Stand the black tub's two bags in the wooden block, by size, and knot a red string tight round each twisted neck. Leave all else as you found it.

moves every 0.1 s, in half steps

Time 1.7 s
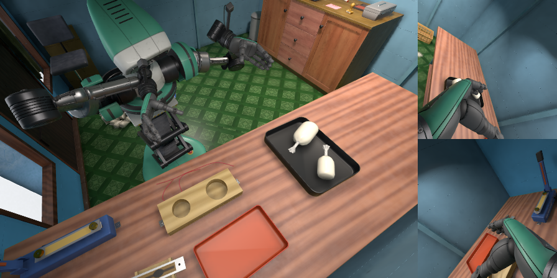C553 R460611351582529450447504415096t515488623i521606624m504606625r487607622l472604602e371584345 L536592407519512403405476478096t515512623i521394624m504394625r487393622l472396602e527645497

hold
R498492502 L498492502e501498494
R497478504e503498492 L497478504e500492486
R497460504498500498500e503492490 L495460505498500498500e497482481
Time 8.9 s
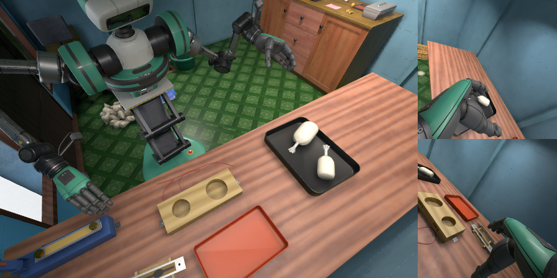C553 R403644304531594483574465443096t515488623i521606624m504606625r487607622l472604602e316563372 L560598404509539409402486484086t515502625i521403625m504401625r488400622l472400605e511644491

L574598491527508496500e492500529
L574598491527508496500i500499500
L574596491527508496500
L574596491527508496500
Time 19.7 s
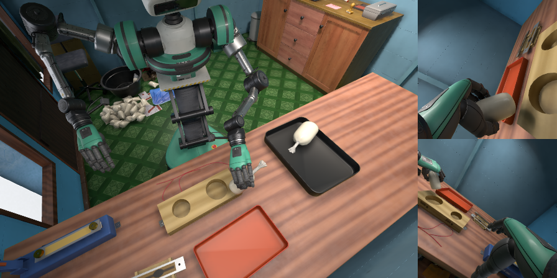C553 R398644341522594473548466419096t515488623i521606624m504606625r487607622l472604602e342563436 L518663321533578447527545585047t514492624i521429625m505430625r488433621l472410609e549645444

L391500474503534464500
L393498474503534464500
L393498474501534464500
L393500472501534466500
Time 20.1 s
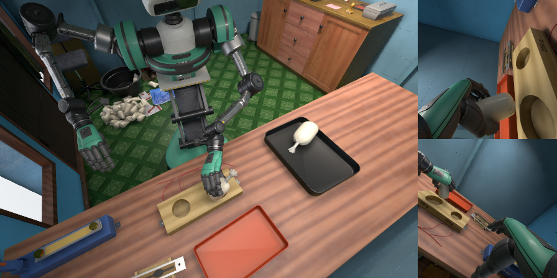C553 R398644341522594473548466419096t515488623i521606624m504606625r487607622l472604602e342563436 L496663315539569440558532575047t515492624i521429625m505430625r488433621l472410609e540640433

L393502472501534466500
L395506472501534464500
L397510474503534464500t501482499r500501500
L403512475503532468500e434458458
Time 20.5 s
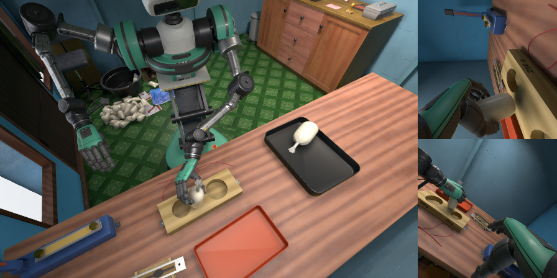C553 R398644341522594473548466419096t515488623i521606624m504606625r487607622l472604602e342563436 L473664308541560431580512558047t515492624i521429625m505430625r488433621l472410609e527634423

L412512479502528472500e435454464
L438508485501520480500e449460474
L463504492500512488500e468470483
L484502498e487482490
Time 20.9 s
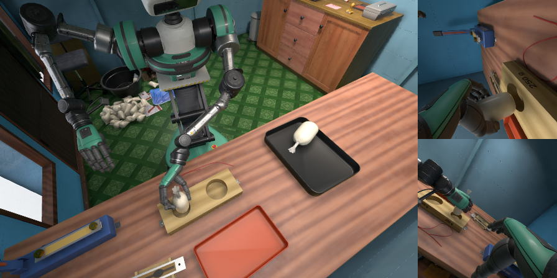C553 R398644341522594473548466419096t515488623i521606624m504606625r487607622l472604602e342563436 L461666305540554426588500547047t516491625i521429625m505430625r488433621l472410609e516626417

L494500499500502498500e495486493
Le501488496
hold
hold
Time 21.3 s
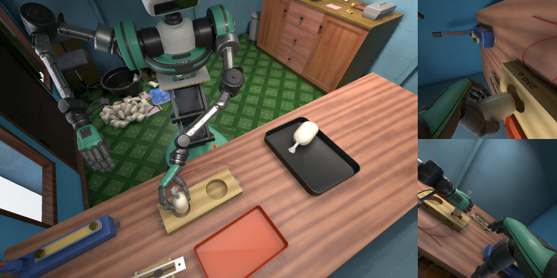C553 R398644341522594473548466419096t515488623i521606624m504606625r487607622l472604602e342563436 L461666305540554426588500547047t516491625i521429625m505430625r488433621l472410609e515623416

Lt498483498i499509498
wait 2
L496500501500500498500
L491504503501500496500
L489510504501500494500
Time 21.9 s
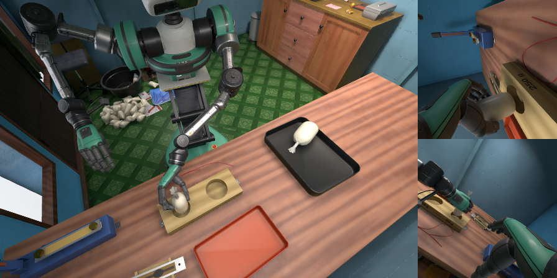C553 R398644341522594473548466419096t515488623i521606624m504606625r487607622l472604602e342563436 L460667305540554426588499547047t515491624i521429625m505430625r488432621l472410609e514623416

L489518504501500494500
L493520503499500496500
L495522503
L500522502
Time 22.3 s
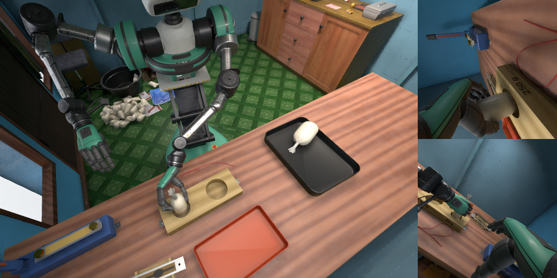C553 R398644341522594473548466419096t515488623i521606624m504606625r487607622l472604602e342563436 L459671306542553426588496547047t515491624i521429625m505430625r488432621l472410609e511625417

L500522502
L502524500
L500526502
L500520502
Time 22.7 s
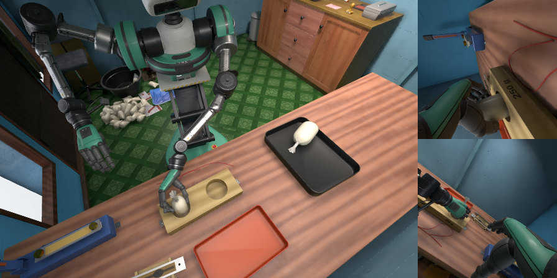C553 R398644341522594473548466419096t515488623i521606624m504606625r487607622l472604602e342563436 L459677306542552426588496547047t515491624i521429625m505430625r488432621l472410609e508627418

L500512500
L500504500
hold
hold
hold
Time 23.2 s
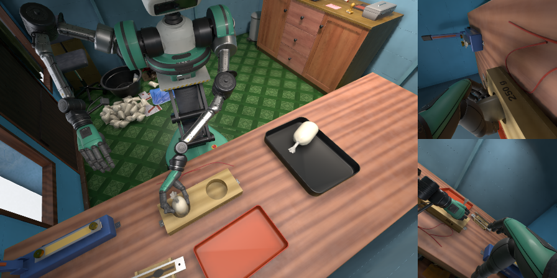C553 R398644341522594473548466419096t515488623i521606624m504606625r487607622l472604602e342563436 L459679306542552426588496547047t515491624i521429625m505430625r487432621l472410609e507628418

L500502500t499491500i500504500m500503500r500501500
Lt501500500i500499500m500501500r500501500
Lt500501500m500499500r500499500l500499500
Lt500501500i500498500m500498500r500498500l500498499
L500500500t500501500i500498500m500497500r500497500l500497499
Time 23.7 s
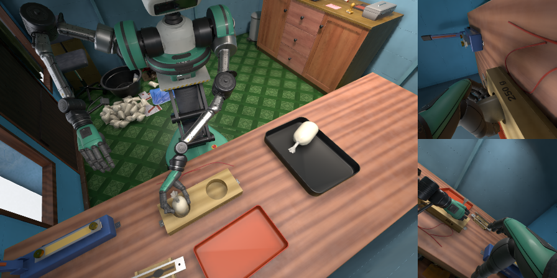C553 R398644341522594473548466419096t515488623i521606624m504606625r487607622l472604602e342563436 L459679306542552426588496547052t515495624i521427625m505429625r487432622l473410609e507628418

Lt500501500i500497500m500497500r500496500l500496499
Lt500506500i500487500m500488500r500488500l500492497
Lt501511500i500483500m500481500r500479500l500492496
Lt501514499i500481500m500479500r500481501l500492496
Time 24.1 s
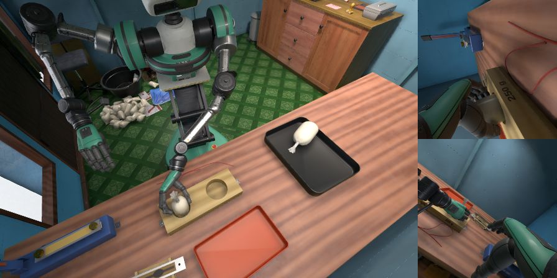C553 R398644341522594473548466419096t515488623i521606624m504606625r487607622l472604602e342563436 L459679306542552426588496547071t515501624i521415625m504416626r487419622l473404606e507628418

Li500486500m500484499r500483500l499493496
Lt500502500r500489499
Lt500498501l499494497
Lt500496501
